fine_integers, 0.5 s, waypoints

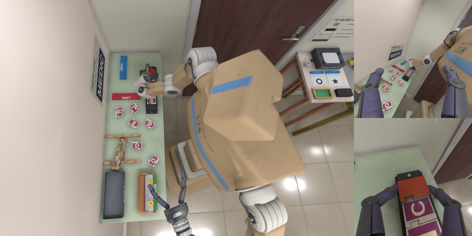R 162 -629 39, -37 -63 -69, -86 52 -1, 58, tips 0 -37 146, 0 37 146. L 279 98 437, 3 -100 -7, -91 -6 42, 126, tips 0 75 146, 0 -74 147. Base. Camera 296 111 1258, -16 -29 -95, -95 31 7
16228,-62885,3869,11676,-20837,5181,5791,0,-3738,14585,0,3712,14613,27917,9836,43735,14622,-9022,8864,12610,0,7456,14601,0,-7408,14653,0,0,0

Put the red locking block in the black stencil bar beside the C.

16244,-62884,3891,11685,-20843,5184,6814,0,-4227,14591,0,4222,14668,27944,9884,43722,14615,-9027,8870,12610,0,7458,14600,0,-7410,14652,16,20,-5
